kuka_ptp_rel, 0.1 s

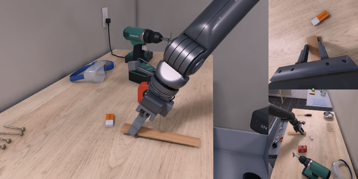R joints -8 28 -9 104 -33 32 -108, 685 -68 928, 35 -35 -87, -71 -70 0, 35. Camera 928 396 1244, -43 -82 -38, -89 46 -1

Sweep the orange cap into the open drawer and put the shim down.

PTP_REL {A1 0.03, A2 0.33, A3 -0.11, A4 0.01, A5 -0.08, A6 -0.36, A7 0.10}
GRIP(24.8)
